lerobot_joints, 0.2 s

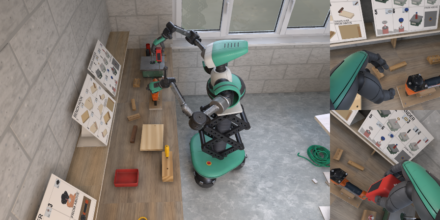R joints 128 57 -77 100 90 -96 40, 498 -232 1216, -2 1 -100, 100 6 -2, 35, tips 18 21 124, 20 72 126, 4 71 125, -13 68 121, -28 68 109. L joints 95 49 -68 113 72 -65 82, 537 31 1083, 1 -59 -80, -100 -5 2, 47, tips 15 -16 124, 23 -78 125, 6 -78 125, -10 -40 66, -21 -39 60. Torso joints 213. Base. Camera 475 1514 2256, 0 -73 -69, -100 3 -3
{"right_j1.pos": 128.4, "right_j2.pos": 57.3, "right_j3.pos": -76.6, "right_j4.pos": 100.0, "right_j5.pos": 89.5, "right_j6.pos": -96.3, "right_j7.pos": 40.0, "right_grip.pos": 37, "right_thumb_x.pos": 17.7, "right_thumb_y.pos": 21.2, "right_thumb_z.pos": 124.2, "right_index_x.pos": 20.3, "right_index_y.pos": 71.9, "right_index_z.pos": 125.6, "right_middle_x.pos": 3.6, "right_middle_y.pos": 71.3, "right_middle_z.pos": 125.0, "right_ring_x.pos": -13.0, "right_ring_y.pos": 68.4, "right_ring_z.pos": 121.3, "right_little_x.pos": -28.0, "right_little_y.pos": 68.3, "right_little_z.pos": 109.1, "left_j1.pos": 95.3, "left_j2.pos": 48.6, "left_j3.pos": -67.6, "left_j4.pos": 113.2, "left_j5.pos": 71.6, "left_j6.pos": -65.3, "left_j7.pos": 81.8, "left_grip.pos": 49, "left_thumb_x.pos": 14.9, "left_thumb_y.pos": -15.7, "left_thumb_z.pos": 124.1, "left_index_x.pos": 23.2, "left_index_y.pos": -77.8, "left_index_z.pos": 125.1, "left_middle_x.pos": 6.4, "left_middle_y.pos": -77.9, "left_middle_z.pos": 125.0, "left_ring_x.pos": -9.8, "left_ring_y.pos": -40.3, "left_ring_z.pos": 66.2, "left_little_x.pos": -21.4, "left_little_y.pos": -39.1, "left_little_z.pos": 59.8, "t1.pos": 212.7, "forward.pos": 0.0, "left.pos": 0.0, "turn_left.pos": 0.0}

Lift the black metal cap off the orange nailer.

{"right_j1.pos": 129.8, "right_j2.pos": 62.1, "right_j3.pos": -77.5, "right_j4.pos": 101.3, "right_j5.pos": 88.4, "right_j6.pos": -98.0, "right_j7.pos": 40.1, "right_grip.pos": 21, "right_thumb_x.pos": 19.3, "right_thumb_y.pos": 62.0, "right_thumb_z.pos": 108.2, "right_index_x.pos": 20.0, "right_index_y.pos": 48.3, "right_index_z.pos": 118.4, "right_middle_x.pos": 4.2, "right_middle_y.pos": 59.6, "right_middle_z.pos": 121.2, "right_ring_x.pos": -11.6, "right_ring_y.pos": 64.2, "right_ring_z.pos": 120.1, "right_little_x.pos": -27.9, "right_little_y.pos": 68.2, "right_little_z.pos": 109.1, "left_j1.pos": 101.4, "left_j2.pos": 39.1, "left_j3.pos": -71.1, "left_j4.pos": 108.2, "left_j5.pos": 69.1, "left_j6.pos": -76.1, "left_j7.pos": 82.4, "left_grip.pos": 49, "left_thumb_x.pos": 15.1, "left_thumb_y.pos": -15.5, "left_thumb_z.pos": 124.0, "left_index_x.pos": 23.2, "left_index_y.pos": -77.7, "left_index_z.pos": 125.1, "left_middle_x.pos": 6.4, "left_middle_y.pos": -77.5, "left_middle_z.pos": 125.0, "left_ring_x.pos": -9.8, "left_ring_y.pos": -40.3, "left_ring_z.pos": 66.3, "left_little_x.pos": -20.9, "left_little_y.pos": -38.4, "left_little_z.pos": 59.4, "t1.pos": 213.2, "forward.pos": 0.0, "left.pos": -0.2, "turn_left.pos": 0.0}
